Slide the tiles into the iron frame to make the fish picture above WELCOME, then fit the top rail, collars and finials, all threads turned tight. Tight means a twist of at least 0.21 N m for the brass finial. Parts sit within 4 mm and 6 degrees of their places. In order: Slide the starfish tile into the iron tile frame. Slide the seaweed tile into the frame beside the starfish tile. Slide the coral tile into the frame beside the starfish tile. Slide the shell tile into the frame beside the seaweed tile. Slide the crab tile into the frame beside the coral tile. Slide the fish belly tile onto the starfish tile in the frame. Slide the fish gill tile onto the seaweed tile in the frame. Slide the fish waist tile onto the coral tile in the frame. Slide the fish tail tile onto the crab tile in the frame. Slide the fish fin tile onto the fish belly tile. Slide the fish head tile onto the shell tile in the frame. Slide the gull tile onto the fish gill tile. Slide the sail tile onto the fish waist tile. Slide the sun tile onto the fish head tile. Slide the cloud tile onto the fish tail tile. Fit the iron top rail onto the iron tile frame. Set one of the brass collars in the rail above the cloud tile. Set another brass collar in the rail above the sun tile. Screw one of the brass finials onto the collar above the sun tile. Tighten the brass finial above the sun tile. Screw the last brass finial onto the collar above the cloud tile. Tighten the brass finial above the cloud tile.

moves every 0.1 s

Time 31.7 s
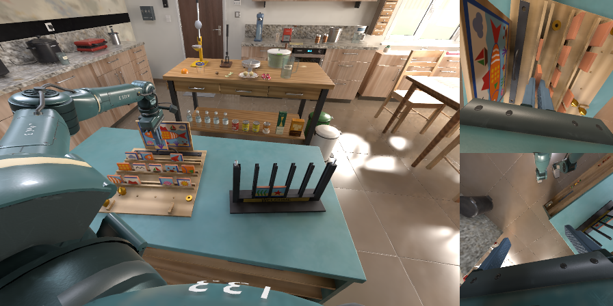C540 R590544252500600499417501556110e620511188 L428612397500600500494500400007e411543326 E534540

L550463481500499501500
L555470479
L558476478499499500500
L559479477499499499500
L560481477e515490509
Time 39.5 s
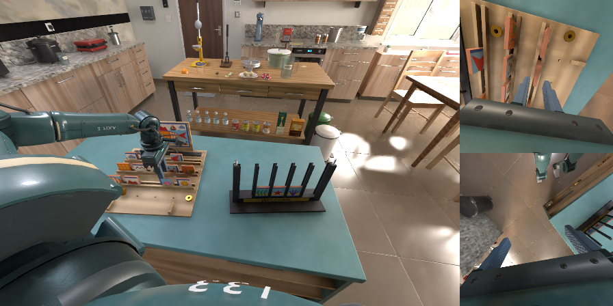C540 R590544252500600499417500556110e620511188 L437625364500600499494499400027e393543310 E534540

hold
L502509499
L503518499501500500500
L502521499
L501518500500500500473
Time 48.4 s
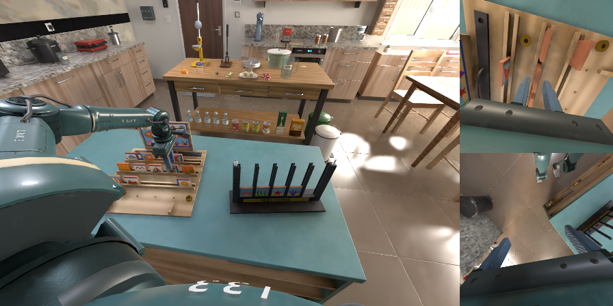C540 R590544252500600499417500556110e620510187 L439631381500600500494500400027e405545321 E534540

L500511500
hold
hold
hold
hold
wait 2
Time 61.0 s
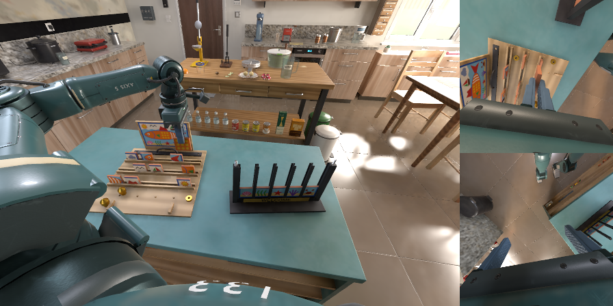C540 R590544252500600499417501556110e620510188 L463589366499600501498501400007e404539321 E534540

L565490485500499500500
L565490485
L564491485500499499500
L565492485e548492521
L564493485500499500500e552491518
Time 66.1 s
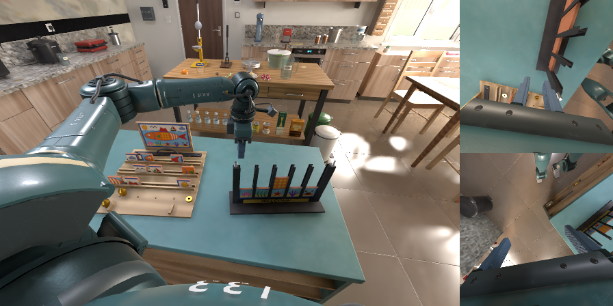C540 R590545252500600499417500556110e620511187 L508597360500600500499500400027e433542337 E534540

L443516521
L443519521500501500500
L444520521500502500500
L445523521
L447527520500501501500
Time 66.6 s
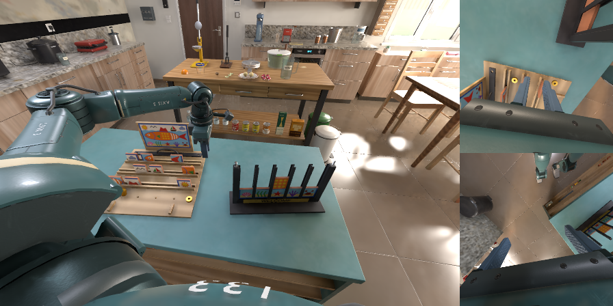C540 R590545252500600499417500556110e620511187 L475608372500600500496500400027e414545328 E534540

L451532518500501501500
L457535516
L470534511500501500500
L484528506
L495516502
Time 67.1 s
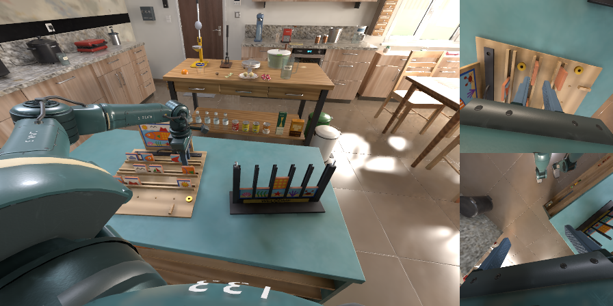C540 R590545252500600499417500556110e621511187 L456625379500600500494500400027e409548325 E534540

L499506501
hold
hold
L500509501
L500517501
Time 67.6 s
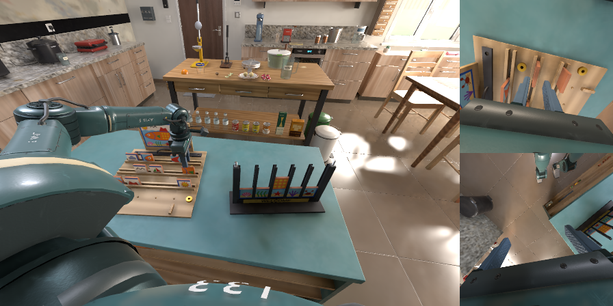C540 R590545252500600499417500556110e620511187 L455628380500600500494500400027e410549325 E534540

L500521501500500499500
L501518501500500499473
L500511500
hold
hold
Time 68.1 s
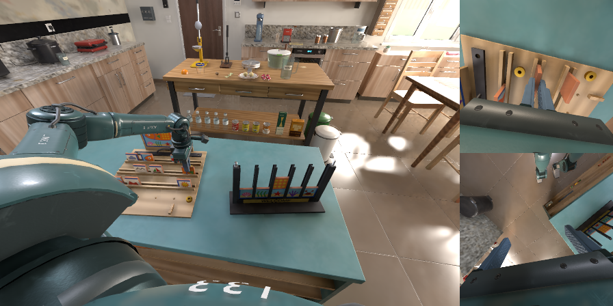C540 R590545252500600499417500556110e620511187 L455635380500600500494500400008e411551326 E534540

hold
hold
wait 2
L500498500
L500489500
L500477500
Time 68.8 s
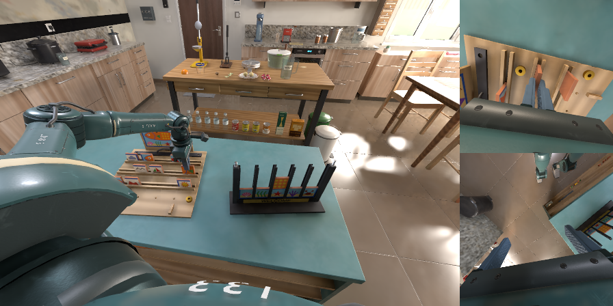C540 R590545252500600499417501556110e620511187 L455632380500600500494500400007e411551326 E534540

L500463500
L503453498
L514448493
L527448487500499500500
L539454483
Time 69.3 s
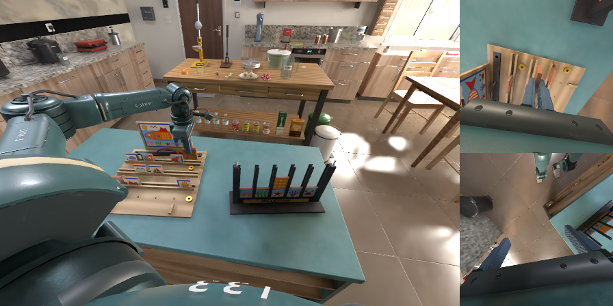C540 R590545252500600499417501556110e620511187 L463607376501600501495501400007e408545324 E534540

L547461479499498500500
L552467477e523492516
L554471476500499500500e528492517
L555475475500499500500e532493518
L556478474500498500500e537494518
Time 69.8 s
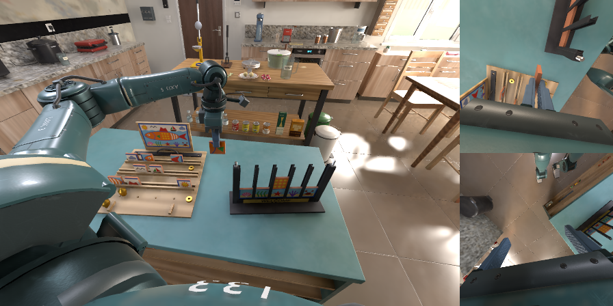C540 R590545252500600499417501556110e620511187 L491591364500600500498500400007e421541332 E534540

L557481474500498500500e543495517
L558484474e546494515
L557488474500498500500e548494512
L555492475e549495509
L544500480e540499505
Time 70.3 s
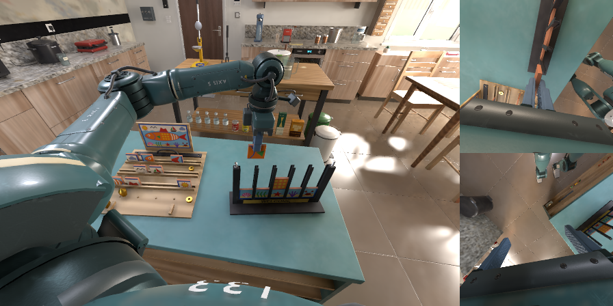C540 R590546252500600499417501556110e620512187 L521585350499600501501501400007e445540339 E534540

L531506486500499499500e527501502
L515506493
L505501498
hold
hold
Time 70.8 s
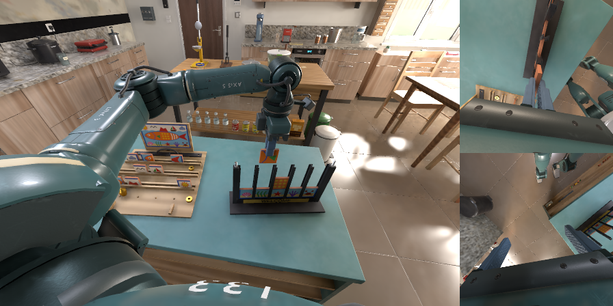C540 R590545252500600499417501556110e620511187 L527586347500600501502501400007e453539340 E534540

L499504500
L498508500499500500500
L498511500
L499512500
L500515499
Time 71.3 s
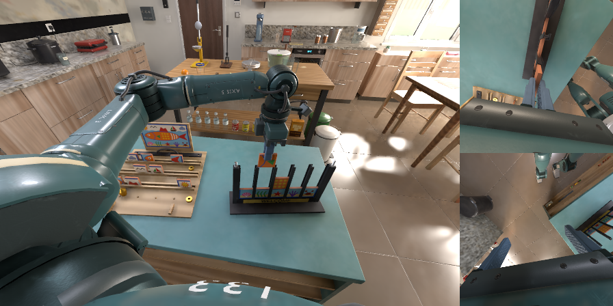C540 R590545252500600499417501556110e620511187 L526591347500600500502500400007e452541340 E534540

L500518500
L500525500
L500532500
L500536500
L500536500
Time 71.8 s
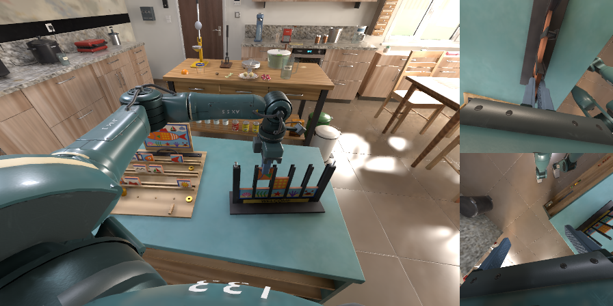C540 R590545252500600499417500556110e620511187 L526606347500600500502500400007e452547340 E534540

L500533500
L500528500
L500517500
hold
hold
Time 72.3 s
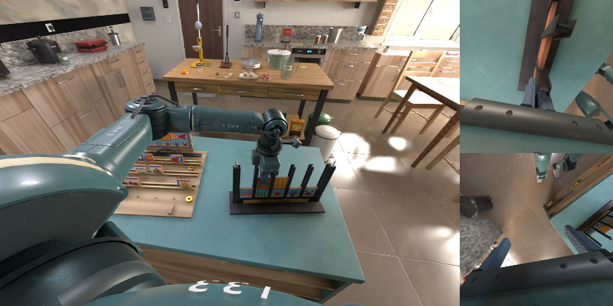C540 R590545252500600499417500556110e620511187 L527616347500600500502500400007e452552339 E534540

L499500500500500500520
hold
L500500500
hold
hold
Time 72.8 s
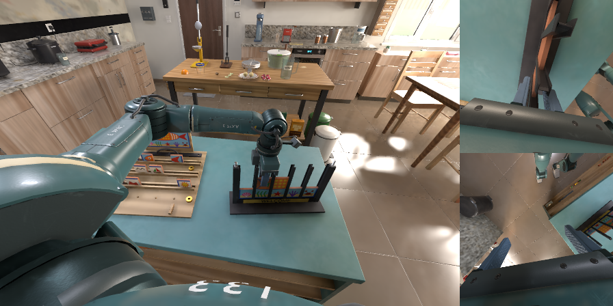C540 R590545252500600499417500556110e620511187 L526616347500600500502500400027e452552339 E534540

hold
L500497500
L500484500
L500468500
L499453500
L494447501
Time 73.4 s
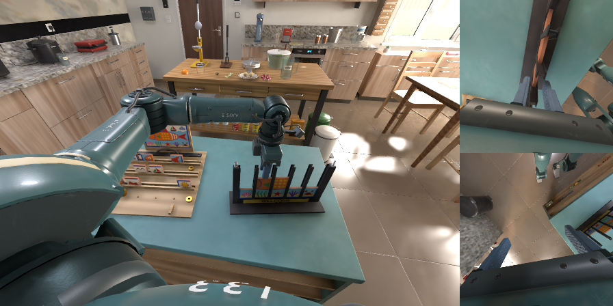C540 R590545252500600499417500556110e620511187 L526604347500600500502500400027e451547340 E534540

L474456504500501500500
L452474507e455486495
L440488509500501501500
L437494509500501500500
L437498508
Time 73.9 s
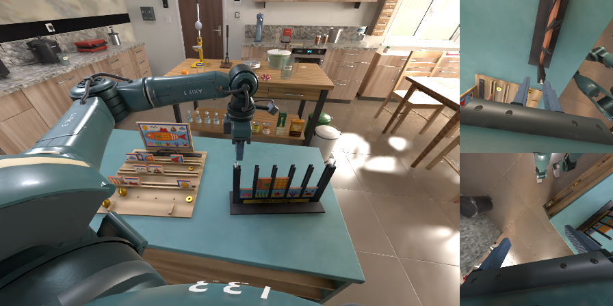C540 R590545252500600499417500556110e621511187 L503590351500600500500500400027e429541336 E534540

L438500509499501501500
L437502509500501501500
L437503509500501500500
L437504509500501500500
L438505509
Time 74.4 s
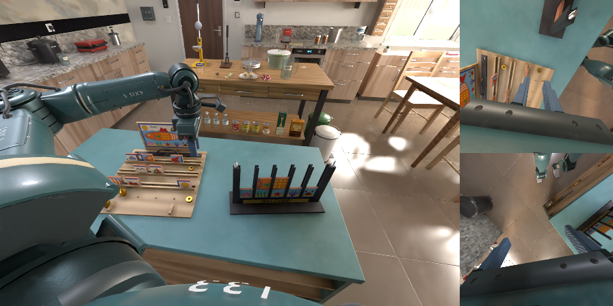C540 R590545252500600499417500556110e621511187 L469591355501600500498500400027e403541320 E534540

L438507509500501501500
L438509509
L438510509500501501500
L438511509500501500500e479499470
L439514508500501500500e483500473
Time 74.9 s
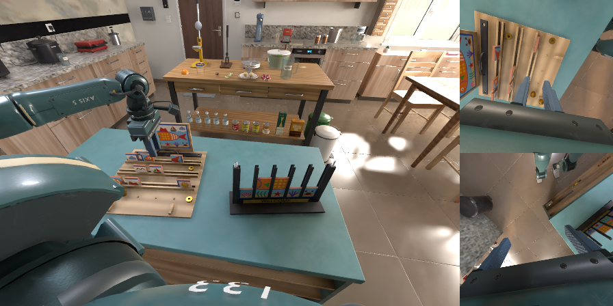C540 R590545252500600499417500556110e620511187 L436596360501600500497500400027e388540302 E534540

L440516508500501500500e487501478
L441518509
L442520509500501500500
L443525508
L446530507500501501500
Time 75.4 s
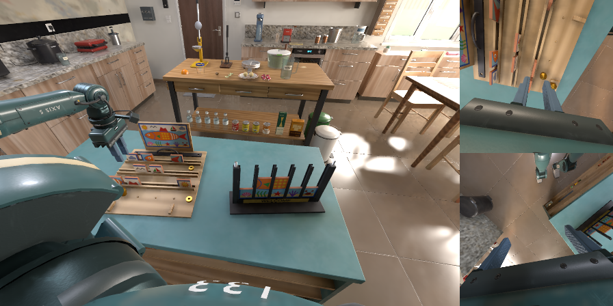C540 R590545252500600499417500556110e620511187 L407605364501600500495500400027e384539293 E534540

L453537507500502501500
L462540506
L475538504
L487531502
L496518501
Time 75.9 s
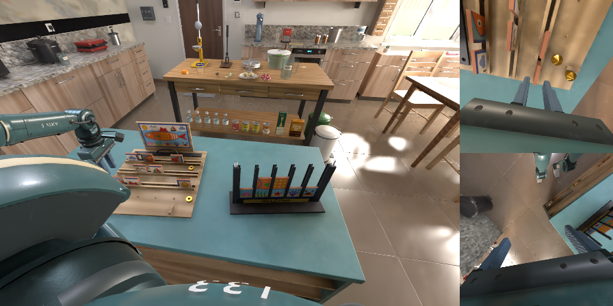C540 R590545252500600499417500556110e620511187 L387625367500600499494499400027e386540298 E534540

hold
hold
hold
L501508499
L502517498501499500500
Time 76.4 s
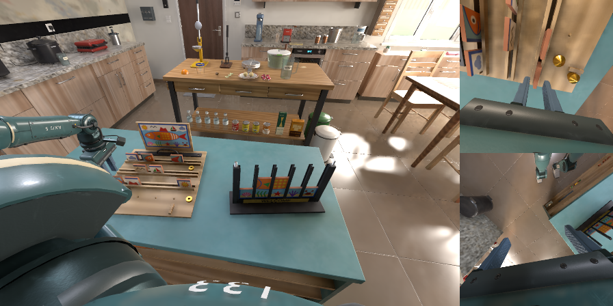C540 R590545252500600499417500556110e620511187 L387629367500600500494500400027e386540299 E534540

L502520499
L501517500501500500473
L500510500
hold
hold
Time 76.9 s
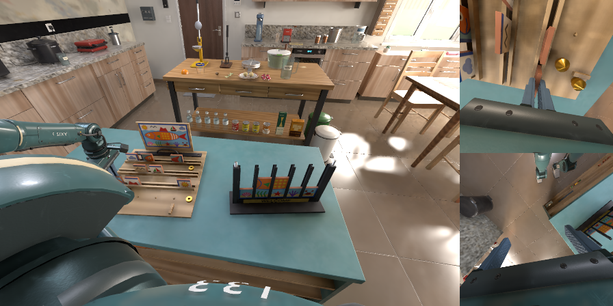C540 R590545252500600499417500556110e620511187 L387635366500600501494501400008e388541302 E534540

hold
hold
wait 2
L500498500
L500489500
L500478500e493499489
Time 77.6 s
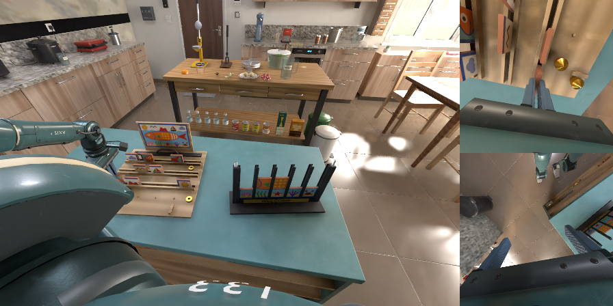C540 R590545252500600499417501556110e620511187 L387632366500600501494501400007e387541301 E534540

L500464499e490499485
L505454499e491498482
L522452497499499500500
L540458495499499500500
L553466494
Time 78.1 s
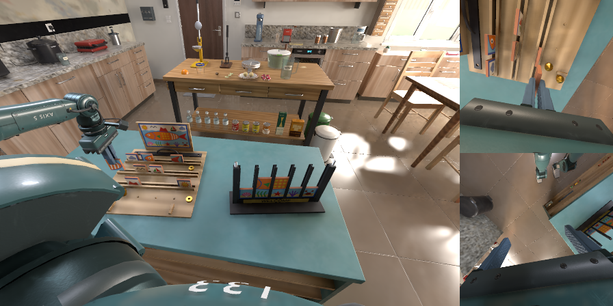C540 R590545252500600499417501556110e620511187 L399610365500600501495501400007e383539293 E534540

L559473494500499500500
L562478493
L563481493
L563484493499499499500
L564485493
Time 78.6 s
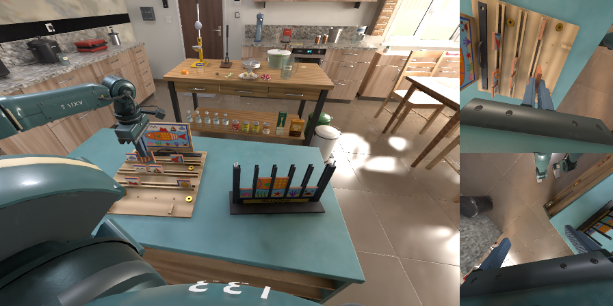C540 R590545252500600499417501556110e620511187 L432599361500600500497500400007e386539299 E534540

L564486493
L564486493500499500500
L565487493
L564488493e532502537
Re500500500 L565489493500499499500e537499536
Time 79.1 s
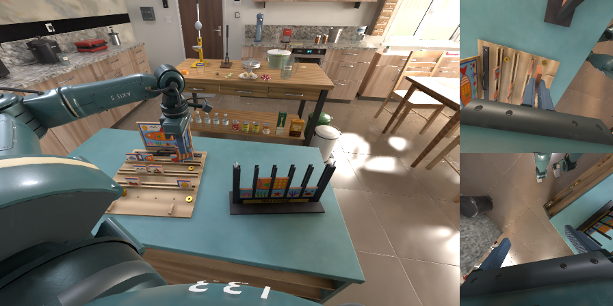C540 R590546252500600499417501556110e620511187 L466592357500600500498500400007e400542317 E534540

L565490493e542498535
L565490493e547499534
L564491493500499500500e550498529
L565492493e554497526
L565492493e557497522
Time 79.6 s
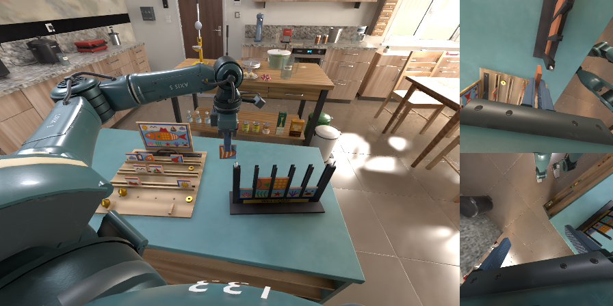C540 R590545252500600499417501556110e621511187 L501587354499600500499500400007e426540334 E534540

L565493492e559496517
L565494492500499499500e560496512
L565495492e561495506
Re500501500 L565496492
L564497493500499500500
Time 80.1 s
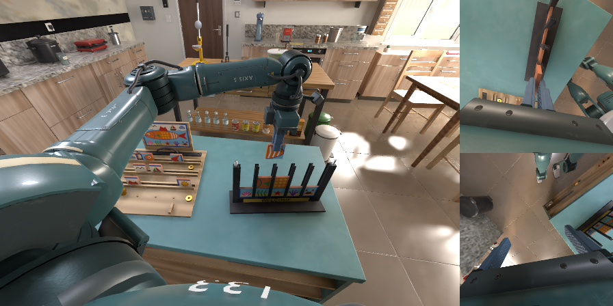C540 R590545252500600499417501556110e620512187 L536584349499600500500500400007e458537340 E534540

L561498493
L549506494
L535508496
L518506499
hold
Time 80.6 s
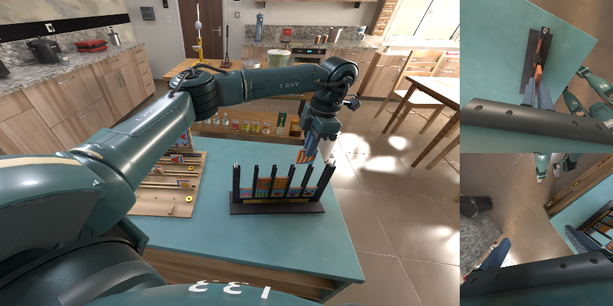C540 R590545252500600499417501556110e620511187 L555586347499600500501500400007e481537335 E534540

hold
L499500500
L500501500
L500504501
L499507502
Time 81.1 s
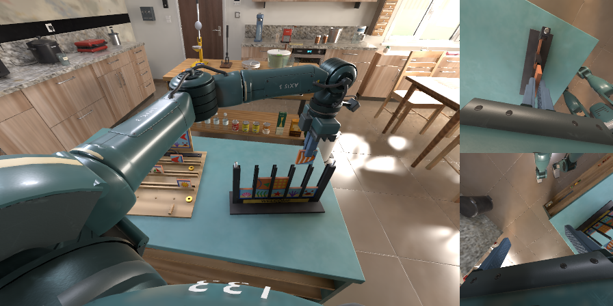C540 R590545252500600499417500556110e620511187 L555587348500600500501500400007e481537335 E534540

L499510502
L500511501
L501514500
L500518500
L500526500
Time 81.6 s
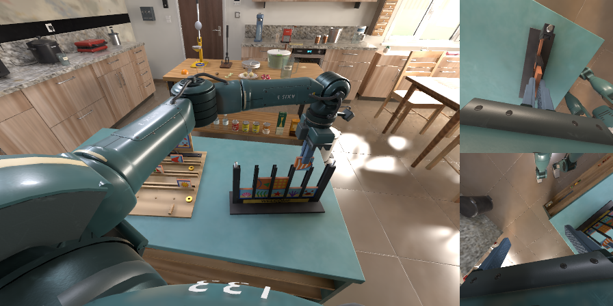C540 R590545252500600499417500556110e620511187 L555595348500600500501500400007e481541335 E534540

L500532501501499499500
L500535500
L500535500500500500500
L500533500
L500528500
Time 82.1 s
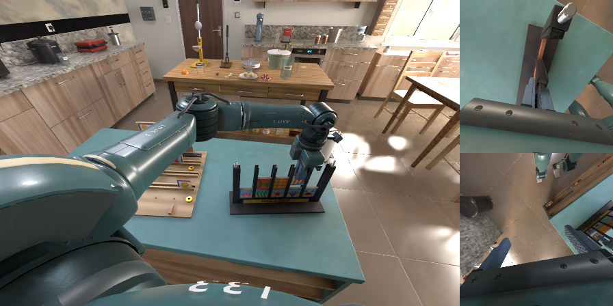C540 R590545252500600499417500556110e620511187 L555613348500600500501500400007e481550335 E534540

L500516501
hold
hold
hold
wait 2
L500500500500500500520
